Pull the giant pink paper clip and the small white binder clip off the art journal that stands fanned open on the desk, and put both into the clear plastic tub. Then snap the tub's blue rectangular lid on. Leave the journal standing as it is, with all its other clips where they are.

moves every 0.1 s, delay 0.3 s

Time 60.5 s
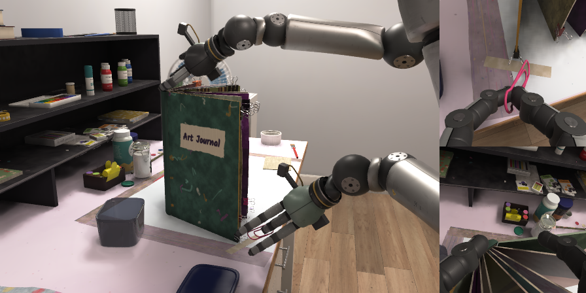C516 R467532511424550542531471591049t500466644i523602629m500533646r477602629e599510476 L528605451441568543562503579000t500504644i523417643m500497646r477417643e581561347

L470472501499503500500t500488494i500493496m500522488r500493496e494505514
L459482507499504500500t500497499i500491495m500506497r500491495e490506517
L454489510499505500500t500499500i500493496m500504498r500493496e485507517
L453492511499506500500i500493496m500503498r500493496e474508513
L453492511500506500500i500494496r500494496e464508509
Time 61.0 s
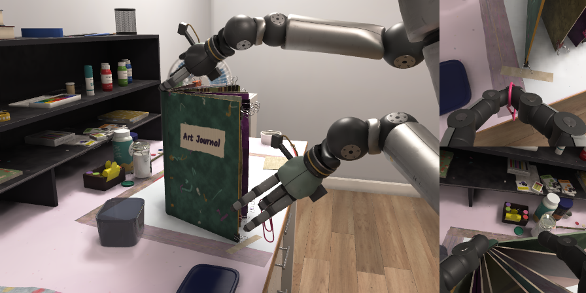C516 R467532511424550542531471591049t500467645i523602629m500533646r477602629e599510476 L522589447445572543564504577000t500503644i523414641m500498646r477414641e581561349

Rt500488501 L452492511500506500500i500495496r500495496
L453492512500506500500t500497499i500497498m500507497r500497498
L453492513499506499500i500500499r500500499e489502520
L454492514499505499500t500496498i500502501r500502501e500501534
L456494516499505500500t500497498i500501501r500501501e503500546
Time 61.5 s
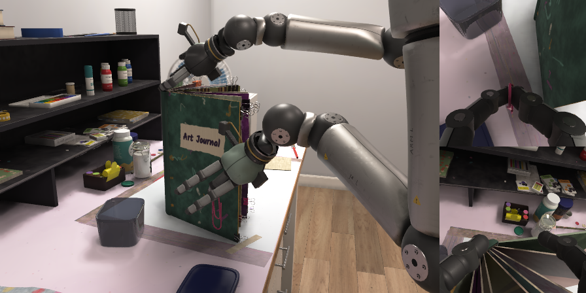C516 R467532511424550542531471591049t500467645i523602629m500533646r477602629e599510476 L496584453450573547572505569000t500504644i523405635m500496646r477405635e566565355

L456495517499506499500i500500501r500500501e500497554
L457495518499506499500t500495498i500501501m500509496r500501501e491493556
L457496520498506499500t500493496i500501500m500513493r500501500
L457496521498505498500
L456495522498505498500t500493497i500502502m500512494r500502502
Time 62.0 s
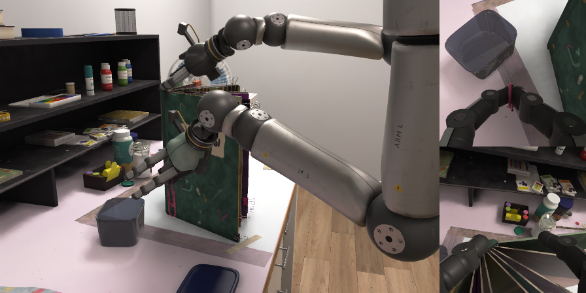C516 R467532511424550542531471591049t500467644i523602629m500533646r477602629e599510476 L470580462457575550579505561000t500504644i523405636m500496646r477405636e562565375

L457496523498505499500t500491496i500506504m500516492r500506504
L459496523497505499500m500516491
L463497521497504498500t500493497i500501500m500514493r500501500
L472497516498503499500t500494497i500494496m500513493r500494496
L481498511499502500500
